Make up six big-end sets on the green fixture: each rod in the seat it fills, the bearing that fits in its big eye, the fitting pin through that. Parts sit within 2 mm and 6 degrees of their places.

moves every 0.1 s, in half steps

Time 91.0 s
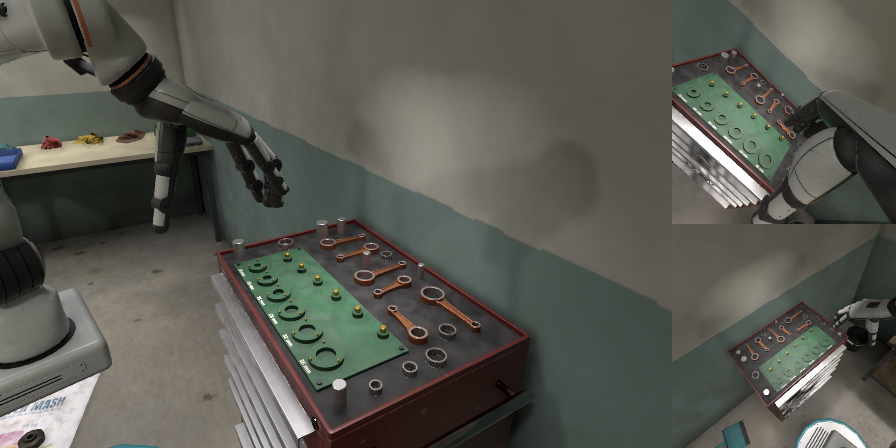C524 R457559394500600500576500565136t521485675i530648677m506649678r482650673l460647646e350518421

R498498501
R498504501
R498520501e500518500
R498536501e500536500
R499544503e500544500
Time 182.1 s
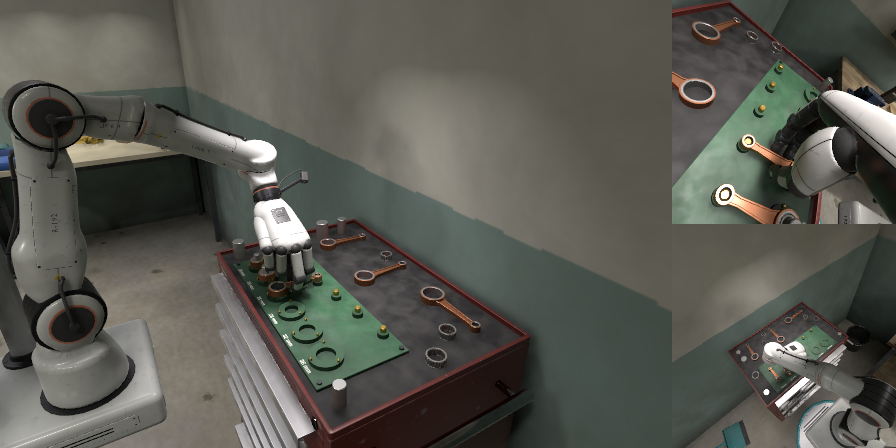C524 R477633459500600502548502413016t521547676i535583678m508585677r485561579l469560572e386530420

Rt500494500i500508500m500507500r500498503l501498503
Ri499507500m500506500r500498505l500498505
Rt501497500m500503500r501496507l501497508
Rr500499508l501498507
R502490499r500499506l501500504
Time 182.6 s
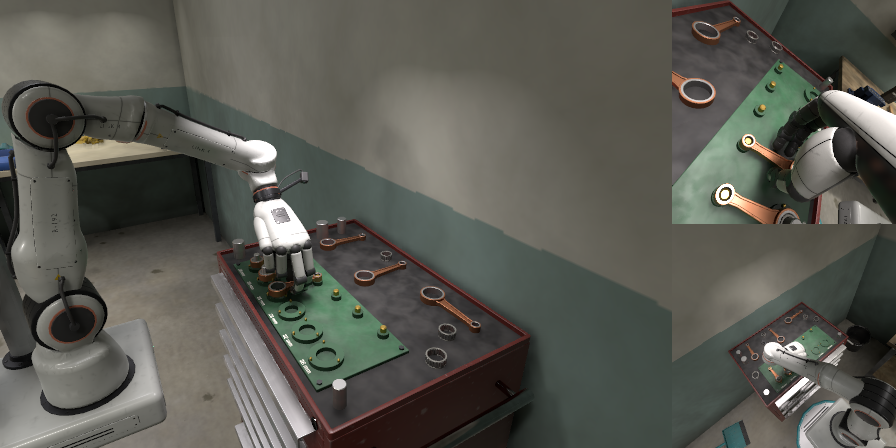C524 R477633459500600502548502413028t521541676i534591678m508591677r486557587l469556580e386530420

R504470502r500501505l500500502
R515452509500494500500t500496500i500505500m501505500r500500503l500500503
R540446527500486500500r500500503
R564456543500478500500l501500502
R579478555500474500500
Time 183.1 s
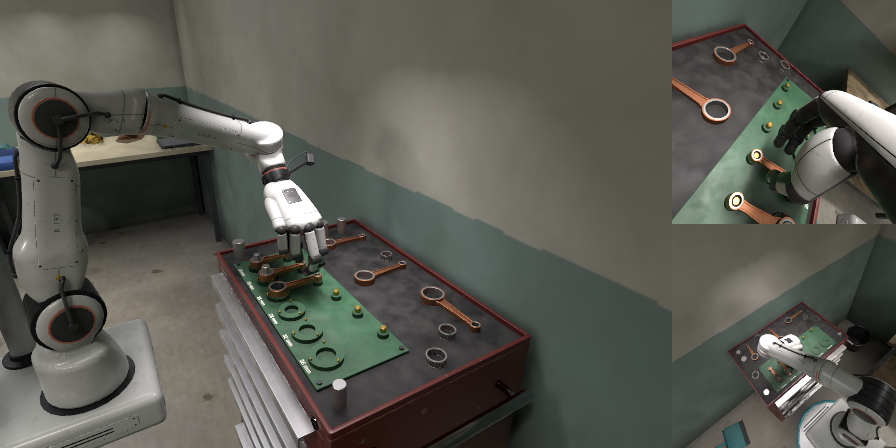C524 R486622465499600502557502418037t521538676i534596678m509596677r486557593l469556584e388530422

R586494559499472498500
R590500562501470497500
R587500561501468497500
R586500559502468496500
R587502561502470496500l500499500
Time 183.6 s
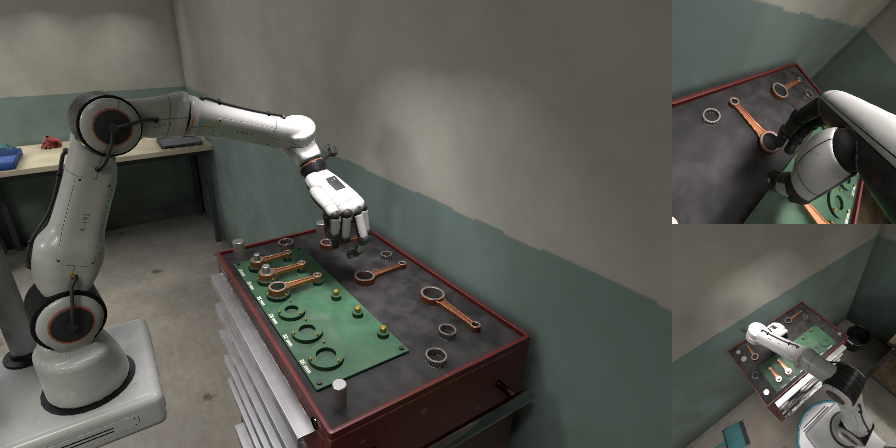C524 R509621482498600500577501437037t521538676i534596678m509596677r486557594l470556584e403537434

R587508561502470496500
R585518560504470495500
R585532558504470495500
R573540549504474495500
R551536537502482496500
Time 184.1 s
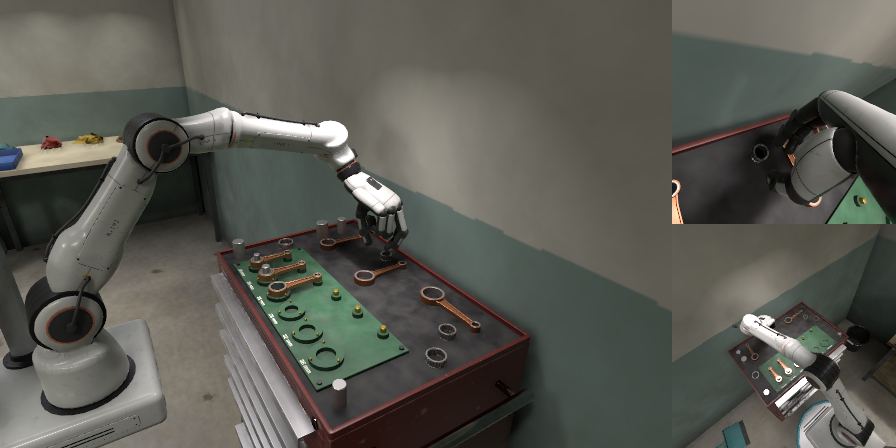C524 R532628498498600500591501460037t521538676i534596678m509596677r486557594l470555584e419548445

R526524519502490496500
R509510506
R502502499
hold
hold
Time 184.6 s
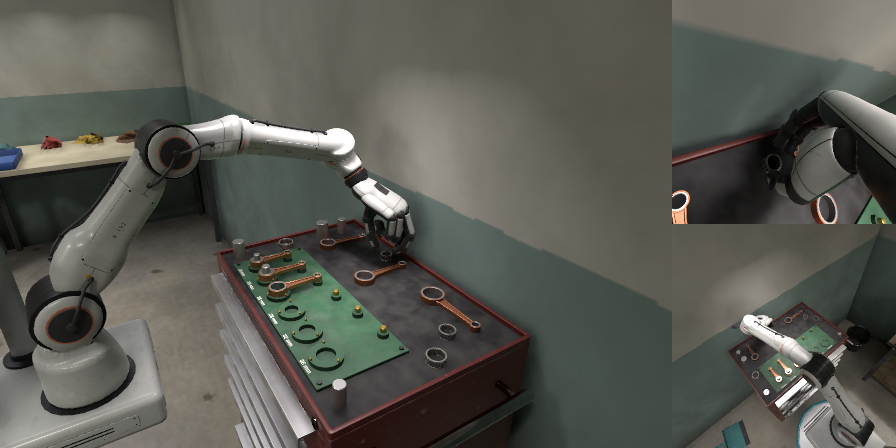C524 R536631501500600501593500464037t521538676i534596678m509596677r486557594l470555584e422550446

R499504498502500499500
R499510498
R499516498
R499518498
R499516498
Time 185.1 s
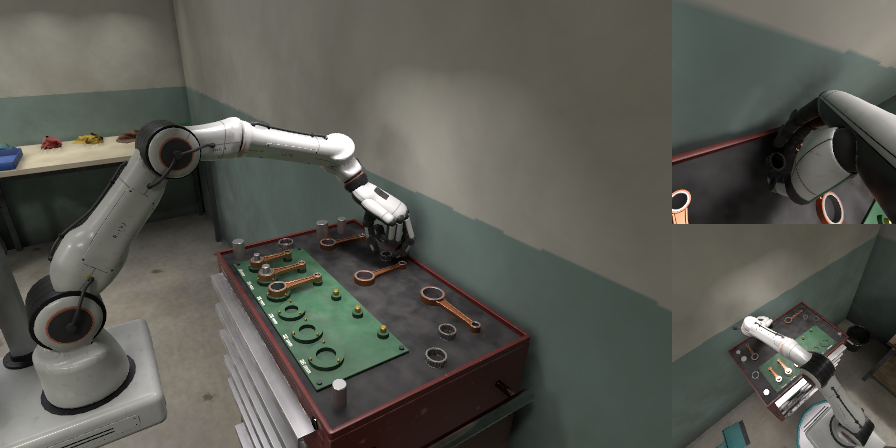C524 R536635501500600501593500464037t521538676i534596678m509596677r486557594l470555584e422551446

R499510498
hold
R498500497
Rt500502500i500497500m500498500
Rt500504500i500495500m500496500
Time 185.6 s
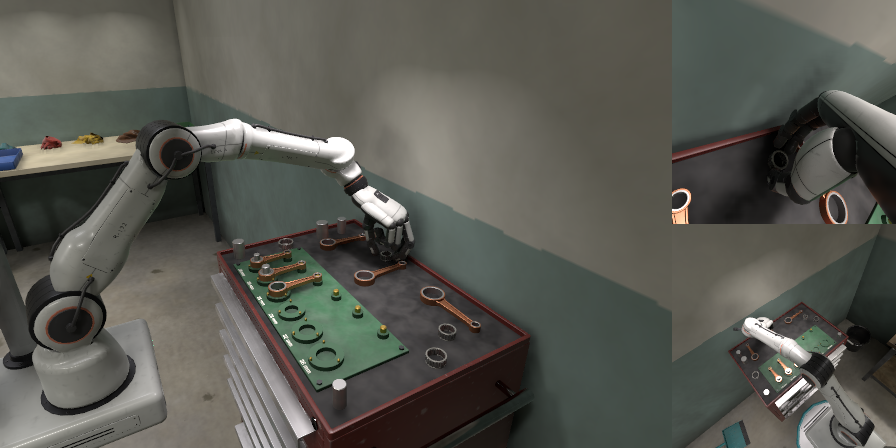C524 R536636501500600501593500464035t521539676i534594678m509595677r486557594l470555584e422551446

R499498498i500495500
Rt500503500i500495500m500496500
Rt500503500i500495500m500496500
Ri500495500m500496500
Rt500498500i499500500m500496500
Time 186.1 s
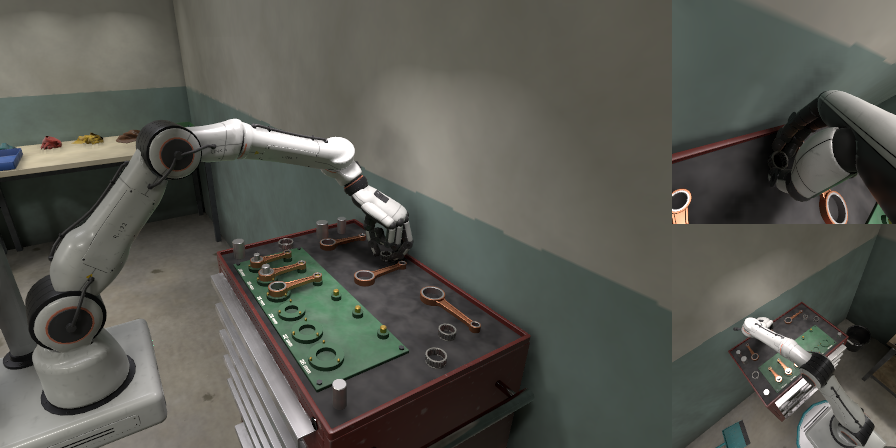C524 R536636501500600501593500464026t521541677i534588678m509589678r486557594l470555584e422551446

Rt500503499i499498499m499500500
Rt501508498i499497499m500499499r500500497l501501498
Rt501509498m500499499r500500496l501501496
Ri500496499r500500496
Rm500497499r500500496l501501496
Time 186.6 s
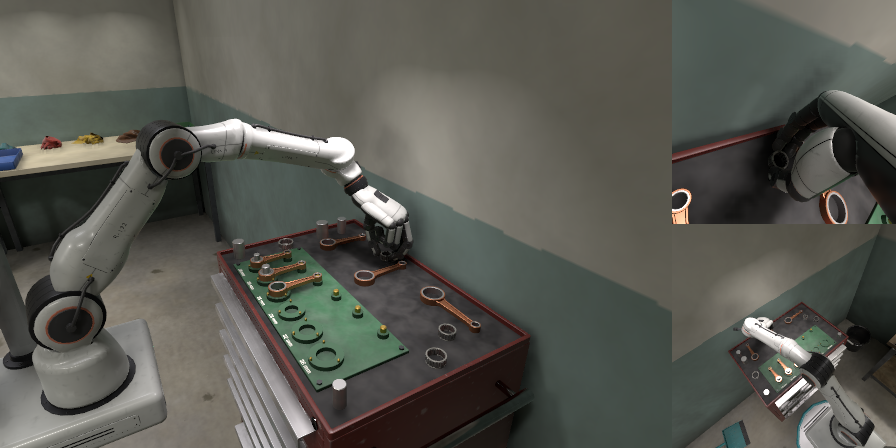C524 R536636501500600501593500464025t522543676i534588678m509589677r486557589l470556581e422551446

Rr500500496l501501497
Rt500507499i499495499r500501496l501501497
Rr500501496l500501497
R499494498t500508499m500496499r500501496l500501497
R495472496t501509498i499495499r499501496l500501497
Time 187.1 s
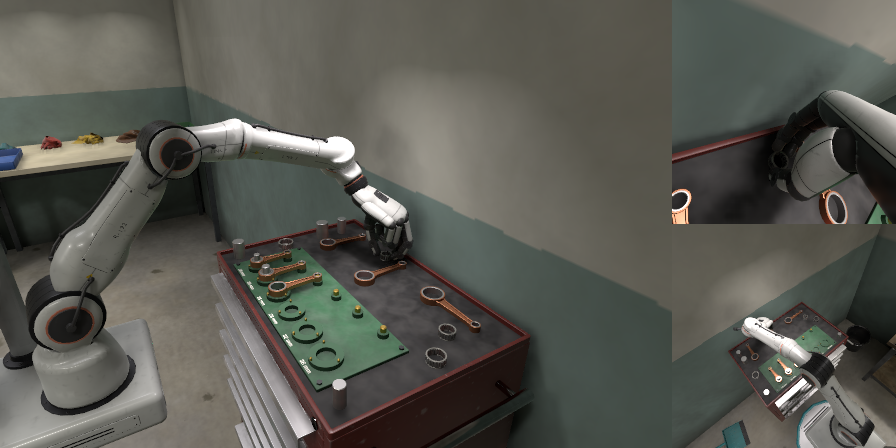C524 R536636501500600501593500464024t521543677i534588678m509589678r486558583l470558575e422551446

R489446490t501510498r499501497l500501497
R466432476501500502500i499494498m499495498r499502498
R441436459502500503500r500502498
R424458446502500503500t502511497
R416484441502500503500r500502499
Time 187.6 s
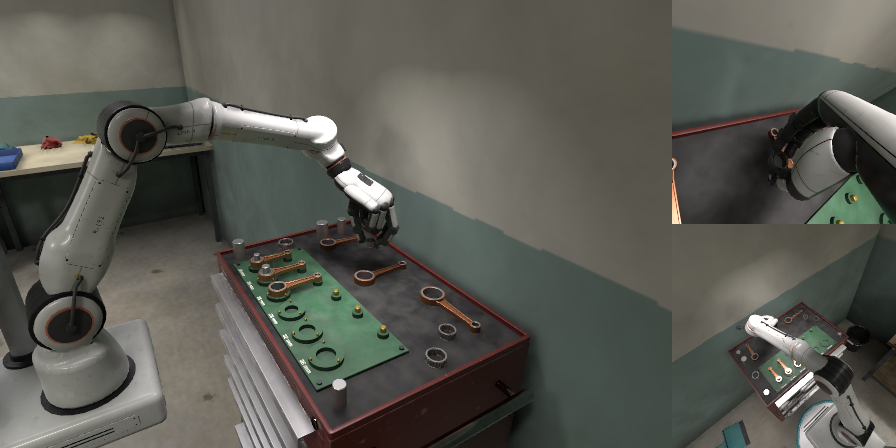C524 R522622491499600503593502464024t521543677i534587678m509588677r486560580l469559573e411540437

R412498437501500506500
R412500437501500506500t501511497
R411500436501500506500
R412500437501500506500
R412498437500500507500
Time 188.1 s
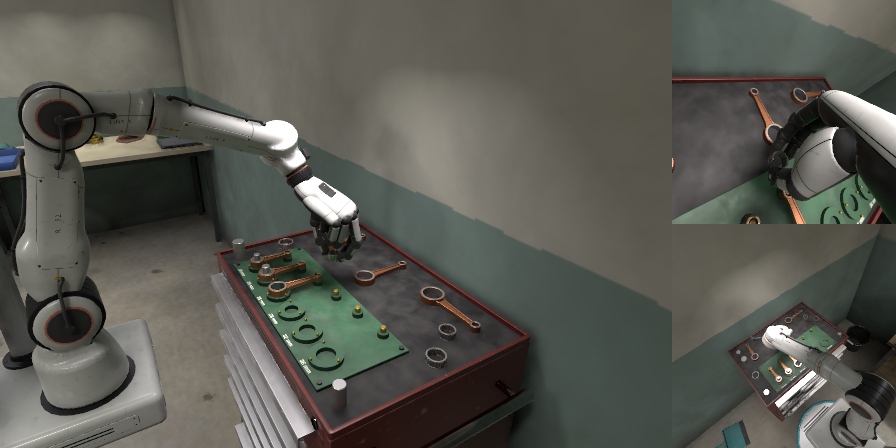C524 R499622475496600506593506464024t521543676i534588678m509589677r486561580l469559573e390530421

R412498437500502507500
R410502438503502508500
R410506438503500508500
R414510441
R421514445500500507500
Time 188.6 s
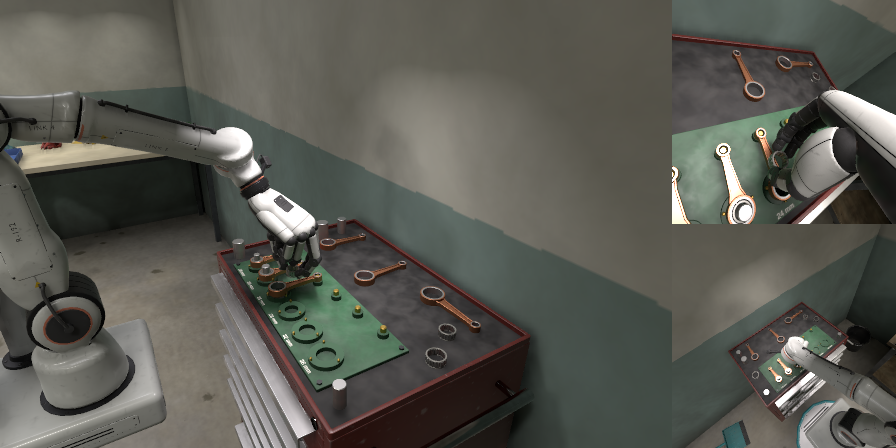C524 R475624459493599508593510464024t521543676i534587678m509589677r486561580l469559573e367529405

R444512459
R465510474
R486506490
R496502498
hold
